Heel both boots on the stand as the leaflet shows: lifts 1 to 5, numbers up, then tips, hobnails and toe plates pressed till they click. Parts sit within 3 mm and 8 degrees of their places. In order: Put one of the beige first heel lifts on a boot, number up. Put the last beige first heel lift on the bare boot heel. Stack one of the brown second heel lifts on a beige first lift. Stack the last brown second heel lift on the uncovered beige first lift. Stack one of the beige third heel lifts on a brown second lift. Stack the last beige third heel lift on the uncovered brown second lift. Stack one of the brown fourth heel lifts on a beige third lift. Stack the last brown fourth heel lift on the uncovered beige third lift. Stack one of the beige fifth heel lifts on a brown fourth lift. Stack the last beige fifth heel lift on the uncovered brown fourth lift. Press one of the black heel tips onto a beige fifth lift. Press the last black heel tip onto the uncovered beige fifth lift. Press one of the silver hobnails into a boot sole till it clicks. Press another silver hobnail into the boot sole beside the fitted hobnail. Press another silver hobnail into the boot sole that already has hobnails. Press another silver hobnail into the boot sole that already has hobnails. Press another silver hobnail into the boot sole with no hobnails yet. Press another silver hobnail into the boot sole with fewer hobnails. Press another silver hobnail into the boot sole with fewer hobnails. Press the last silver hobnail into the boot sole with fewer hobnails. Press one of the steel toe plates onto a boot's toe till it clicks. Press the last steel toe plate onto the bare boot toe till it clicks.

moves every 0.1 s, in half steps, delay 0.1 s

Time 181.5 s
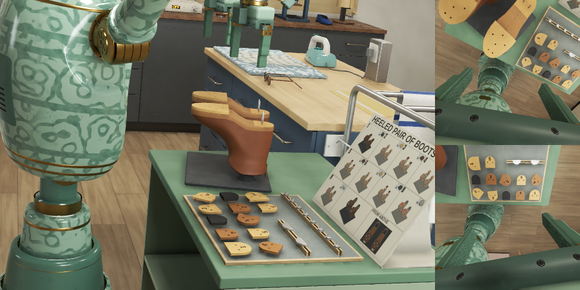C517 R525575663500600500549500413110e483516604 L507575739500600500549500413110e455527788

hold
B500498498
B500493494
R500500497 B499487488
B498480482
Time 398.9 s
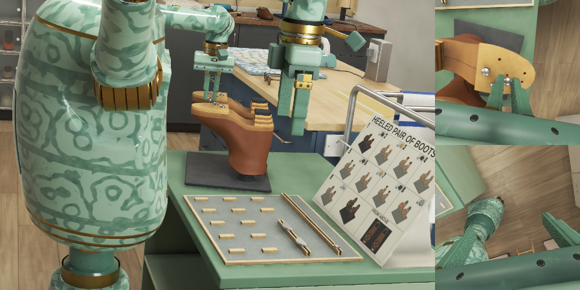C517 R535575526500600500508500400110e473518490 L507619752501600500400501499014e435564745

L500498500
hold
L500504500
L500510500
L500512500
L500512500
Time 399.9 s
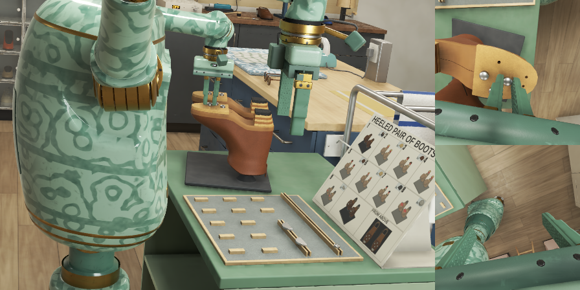C517 R535575526500600500508500400110e473518490 L507622752500600500400500499024e436564745

L500500500500500500500
L499496498
L499486498
L499480498
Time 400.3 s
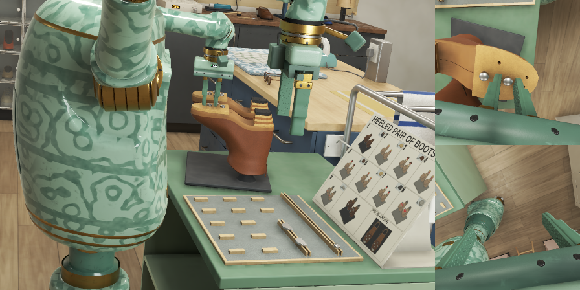C517 R535575527500600500508500400110e473518490 L507622752500600500400500499022e435564745

L500486497
L500494500
hold
hold
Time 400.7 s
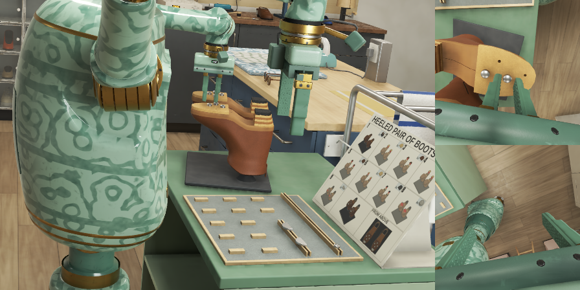C517 R535575526500600500508500400110e473518490 L507620752500600500400500499022e435563745

L500500500500500500479
hold
hold
hold
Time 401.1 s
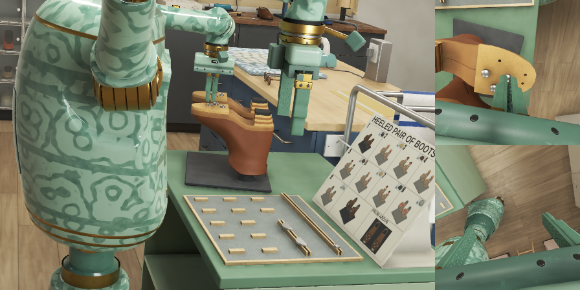C517 R535575526500600500508500400110e473518490 L507620752500600500400500499000e435564745

L499500498
L499508498
L500516500
L500518500
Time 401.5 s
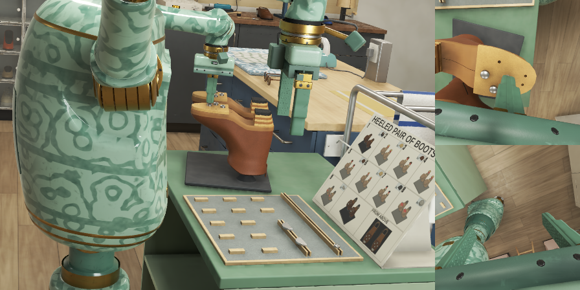C517 R535575526500600500508500400110e473518490 L508621752500600500400500499000e436564745

L500518500
hold
hold
L500506500
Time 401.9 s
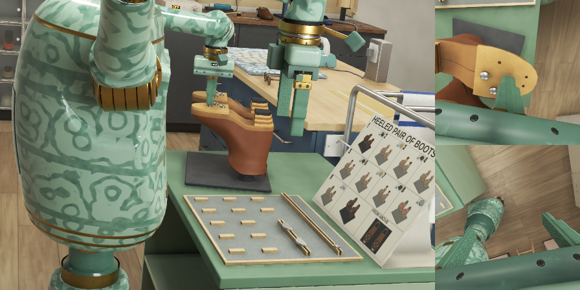C517 R535575526500600500508500400110e473518490 L508622752501600501400501499000e436564745

L500494500
L500492500
L499494498
hold
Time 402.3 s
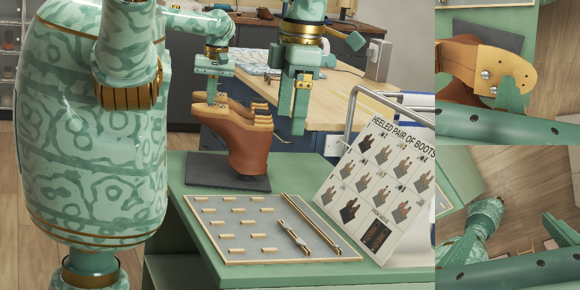C517 R535575526500600500508500400110e473518490 L508621752500600500400500499000e436563745

hold
L502480499
L505462494e501506502
L518454474500498500500e516504505
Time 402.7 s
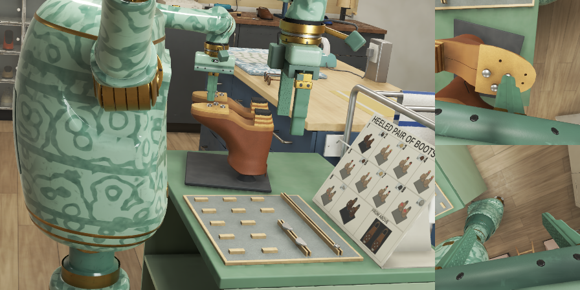C517 R535575527500600500508500400110e473517490 L508616751500600500400500499000e436564745

L534456452500496500525
L549476432498496501500
L559496419498496501500
L562512413500494500500
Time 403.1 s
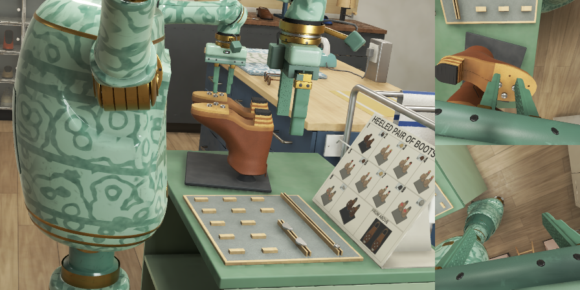C517 R535575526500600500508500400110e473517490 L518611738500600500400500496025e447564747

L562520410500494500500
L562526413500496500500
L560530414500496500500
L560534414500494500500
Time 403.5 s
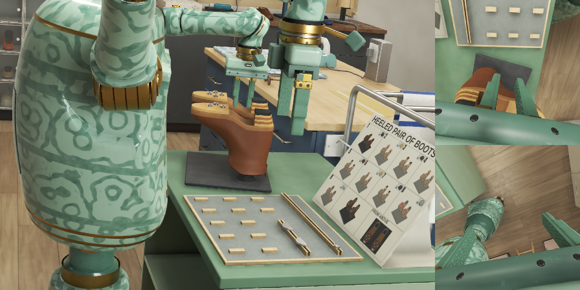C517 R535575526500600500508500400110e473517490 L532616718500600500400500492025e466569748

L560536417499494498500
L560538417499496498500
L558540418500496497500e589524468
L558542418502494499500e586524462
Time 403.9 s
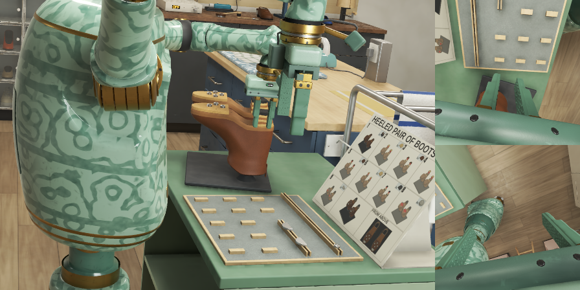C517 R535575527500600500508500400110e473517490 L545625700500600500401500488025e487576742

L558542418e584526456
L558544421499496498500
L558546421499494498500
L556546422500494497500
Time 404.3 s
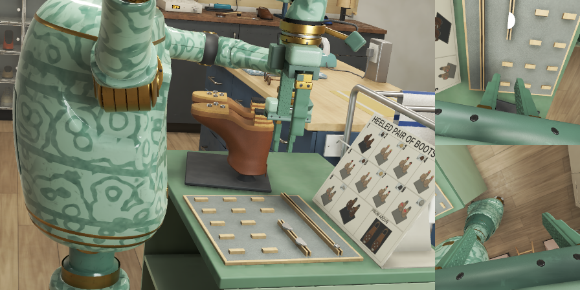C517 R535575527500600500508500400110e473518490 L558635682499600500401499484025e505582731

L556548422500496497500
L556548422500496497500
L556550422500494497500
L557552423499494498500
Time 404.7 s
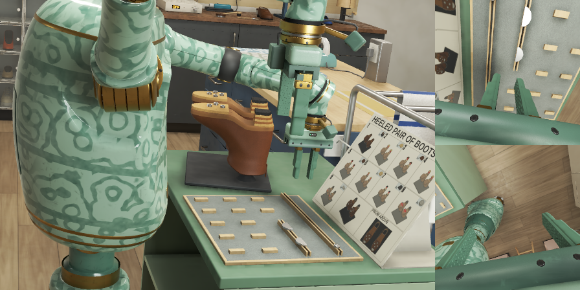C517 R535575526500600500508500400110e473518490 L570645664499600500402499480025e519589715

L557554423499496498500
L556554425500496497500
L554554429500494497500
L545550440500494497500
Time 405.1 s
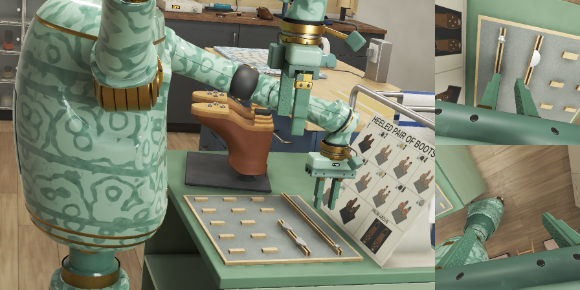C517 R535575526500600500508500400110e473518490 L583657647499600500403499476025e528595693

L536544452500496497500
L527532472500496497500
L516524485
L508512497500498497500
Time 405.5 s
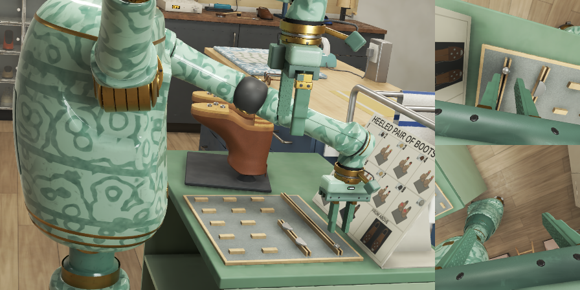C517 R535575526500600500508500400110e473518490 L588665639499600500404499473025e530598680

hold
hold
hold
L498512501
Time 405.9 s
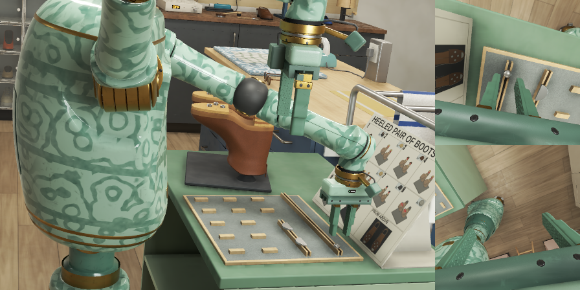C517 R535575526500600500508500400110e473518490 L589665639500600500404500473025e530598679

L498524501499502498500
L498528501
L500526503
L498520501
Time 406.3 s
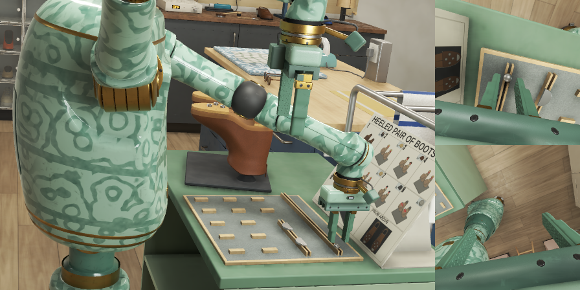C517 R535575526500600500508500400110e473518490 L589671640500600500404500473025e529601678

L500514500
hold
hold
hold
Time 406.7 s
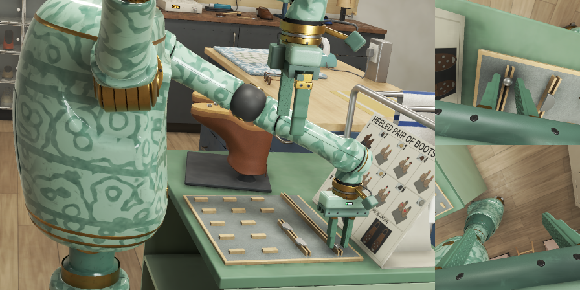C517 R535575526500600500508500400110e473518490 L589673640500600500404500473025e529601677

L498498501502500499475
hold
L500500500500500500500
hold
hold
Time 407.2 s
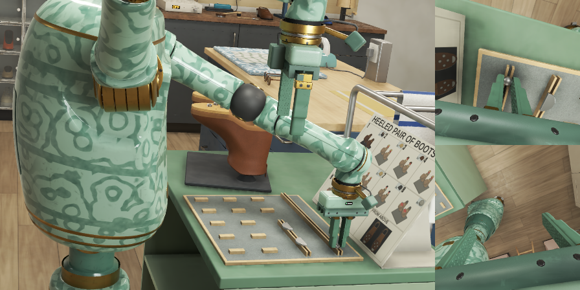C517 R535575526500600500508500400110e473518490 L589673640500600500404501473013e529601677

hold
L497482502
L494464509
L482452526
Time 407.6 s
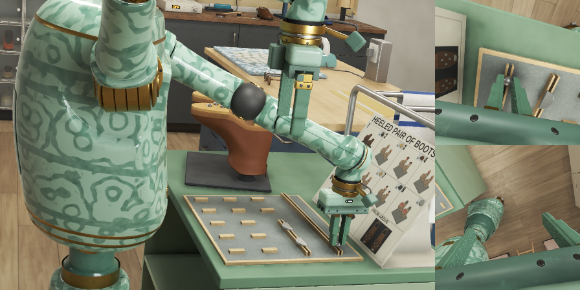C517 R536575526500600500508500400110e473518490 L588669640501600500404501473013e529600680

L467448545498502501500
L456444561498504501500
L449442569500506503500
L447442573
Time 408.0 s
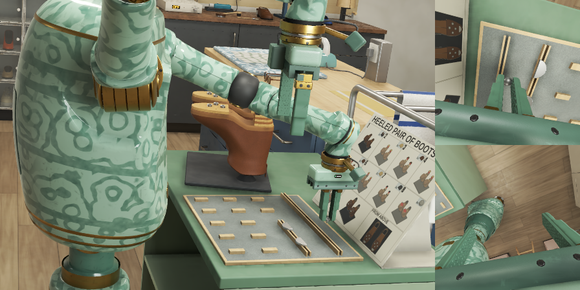C517 R535575527500600500508500400110e473518490 L579657653502600500403502476013e524596701

L447442573500504503500
L446444574500506503500
L445444577500506503500
L445446577500504503500
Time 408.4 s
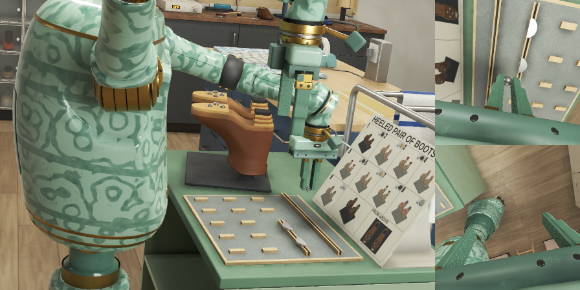C517 R535575526500600500508500400110e473518490 L568645669502600499402502480013e515589720

L444448575500504503500
L445446577500506503500
L445448577500506503500
L444450578501504502500
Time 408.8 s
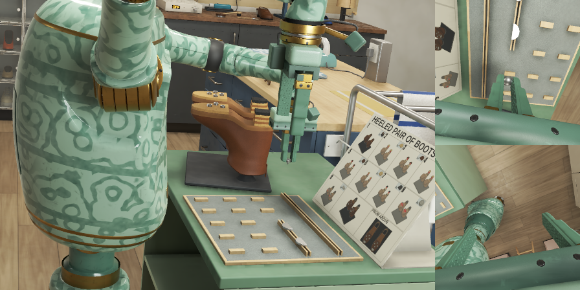C517 R535575526500600500508500400110e473518490 L556633686501600499401501484013e501582734

L444452578501504502500
L444452578500506503500
L444452581500506503500
L444456581500504503500
